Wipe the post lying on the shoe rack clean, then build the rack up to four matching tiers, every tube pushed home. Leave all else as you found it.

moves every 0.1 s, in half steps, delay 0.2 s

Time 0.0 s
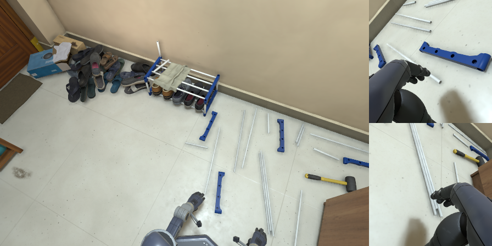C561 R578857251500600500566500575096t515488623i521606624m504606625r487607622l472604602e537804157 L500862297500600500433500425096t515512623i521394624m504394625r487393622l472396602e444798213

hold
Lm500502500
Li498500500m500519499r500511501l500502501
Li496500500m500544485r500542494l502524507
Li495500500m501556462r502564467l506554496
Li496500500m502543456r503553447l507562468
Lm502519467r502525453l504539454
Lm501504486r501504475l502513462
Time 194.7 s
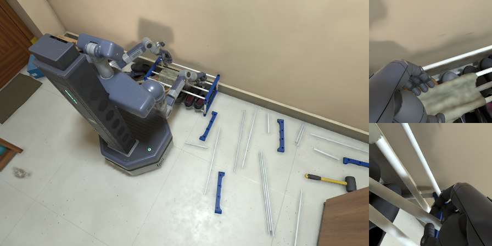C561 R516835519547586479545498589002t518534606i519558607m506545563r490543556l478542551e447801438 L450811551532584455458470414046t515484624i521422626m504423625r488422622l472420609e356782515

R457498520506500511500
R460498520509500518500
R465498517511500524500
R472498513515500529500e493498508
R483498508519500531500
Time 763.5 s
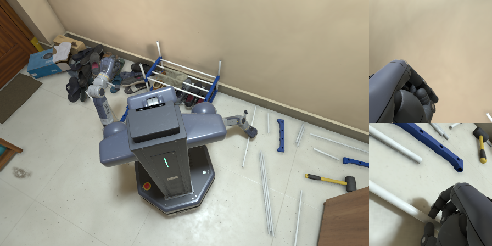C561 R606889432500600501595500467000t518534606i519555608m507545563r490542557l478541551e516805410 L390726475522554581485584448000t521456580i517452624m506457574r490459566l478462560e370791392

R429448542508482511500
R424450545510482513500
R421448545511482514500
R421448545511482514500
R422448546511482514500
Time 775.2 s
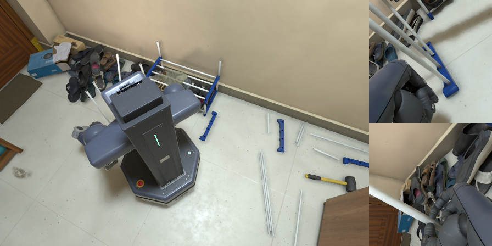C561 R355824506403490523517540590000t517534606i519554608m507545563r490542556l478541551e453809416 L323858428501600504458504409000t521456580i517452624m506457574r490459566l478462560e365809354

R500504500
hold
R501498502
R504498505
R505500506
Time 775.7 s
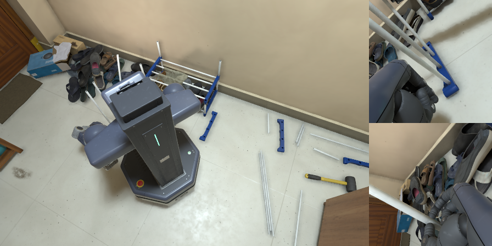C561 R355826506403490523517540590000t517534606i519554608m507545563r490542556l478541551e453809416 L323858428501600504458504409000t521456580i517452624m506457574r490459566l478462560e365809354

R500500500502500499500
R488492474511500494500
R475480447523500490500
R471480432529500488500
R470484430530500487500
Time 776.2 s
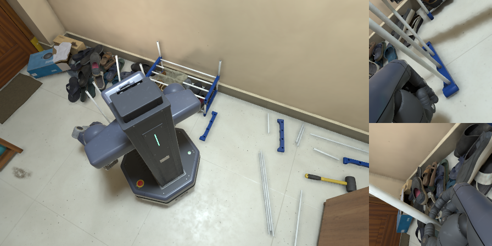C561 R354825503403491522518534592000t517534606i519554608m507545563r490542556l478541551e453809415 L323858428501600504458504409000t521456580i517452624m506457574r490459566l478462560e365809354

R468490429530500487500
R469492433528500487500
R481498454517500492500t502515492
R491500479508500497500
R497500492
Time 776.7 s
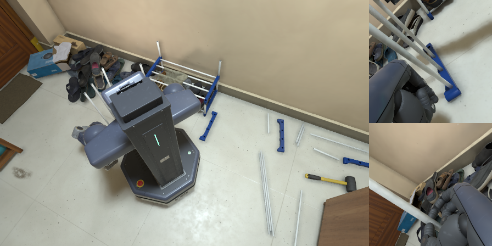C561 R346822485402498521520507598000t517534606i519554608m507545563r490542556l478541551e451808405 L323858428501600504458504409000t521456580i517452624m506457574r490459566l478462560e365809354

hold
hold
hold
R502498499
R502494499
R502486506500500503500
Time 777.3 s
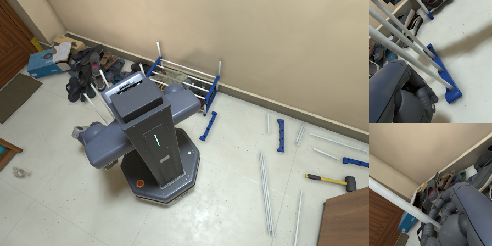C561 R345822483402498521521505598001t518534606i519554608m507545563r490542556l478541551e451808404 L323858428501600504458504409000t521456580i517452624m506457574r490459566l478462560e365809354

R503482510497498502500
R509490521491498504500 L500498500
R514498535486500505500
R518506547483502508500
R520510553482500509500
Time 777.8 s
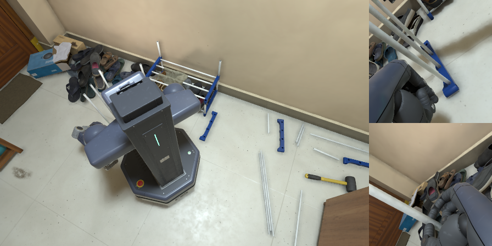C561 R346820486402497520520508598001t517534606i519554608m507545563r490542556l478541551e451808405 L323858428501600504458504409000t521456580i517452624m506457574r490459566l478462560e365809354

R521512554480500507500
R521512554479500509500
R520516553479500509500
R520516550481500504500
R517522535484498502500
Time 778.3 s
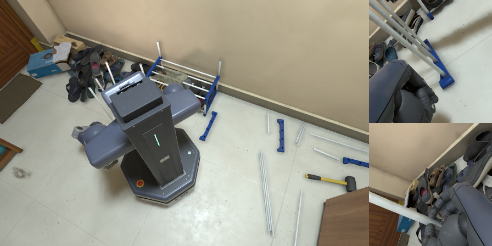C561 R351822500403493521518527595001t516534606i519554608m507545563r490542556l478541551e451808412 L323858428501600504458504409000t521456580i517452624m506457574r490459566l478462560e365809354

R511526522488498501500
R509526508
R506526498495500496500t502519488i504482486
hold
hold
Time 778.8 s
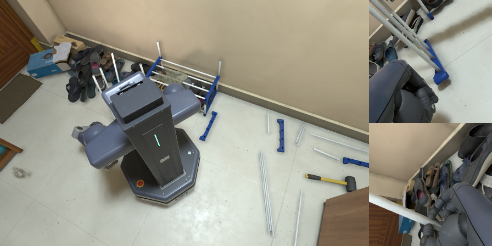C561 R354822509403490522517537591001t518533607i519553608m507545563r490542556l478541551e452808419 L323858428501600504458504409000t521456580i517452624m506457574r490459566l478462560e365809354

hold
hold
R500522490500498497500
R498522484502500496500
R495522476506500495500
R491522469508498494500
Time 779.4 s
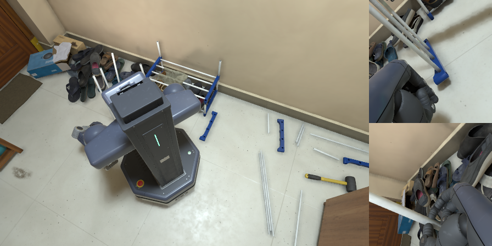C561 R354822509403491522517536592001t519533607i519554608m507545563r490542556l478541551e451808419 L323858428501600504458504409000t521456580i517452624m506457574r490459566l478462560e365809354

R493522468508500494500
R493522468509500496500
R494522469509500496500
R495520471508500494500
R495516471508498494500
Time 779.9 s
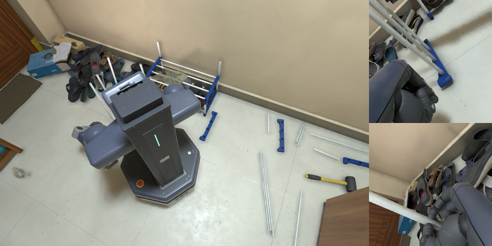C561 R351823502403492522519527594001t519533607i519554608m507545563r490542556l478541551e451808415 L323858428501600504458504409000t521456580i517452624m506457574r490459566l478462560e365809354

R493516468511498494500
R489514463511498494500
R489514463511498494500
R491514469509498496500
R493514475505498496500
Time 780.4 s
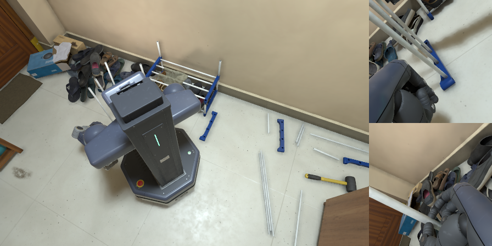C561 R349823496403493521520517597000t519534606i519554609m507545563r490542556l478541551e451808412 L323858429501600504458504409000t521456580i517452624m506457574r490459566l478462560e365809354

hold
hold
hold
hold
L495484496503498498500
